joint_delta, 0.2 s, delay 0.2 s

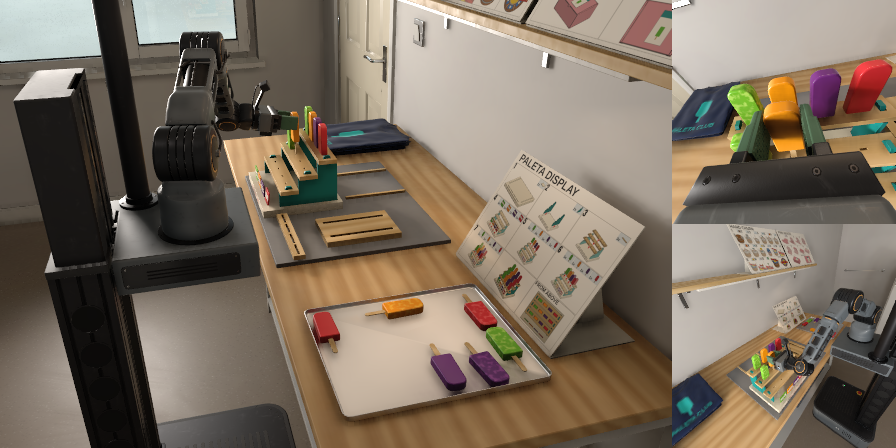R joints -77 56 81 -93 73 -43, 368 522 230, 98 1 -17, 1 -100 0, 39. Torso joints 579. Base. Camera 67 -1210 775, 21 87 -45, 97 -25 -1

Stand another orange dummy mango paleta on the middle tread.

R500510496498501507461 B500500500
